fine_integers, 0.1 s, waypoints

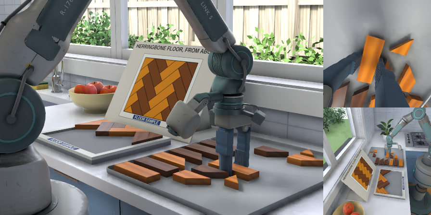R 519 6 18, -1 0 -100, -97 -22 1, 39. Base. Camera -115 -853 379, 47 86 -20, 88 -48 -1
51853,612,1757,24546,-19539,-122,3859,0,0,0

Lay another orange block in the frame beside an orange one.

51834,738,3799,24555,-19546,-109,3455,53,-107,0
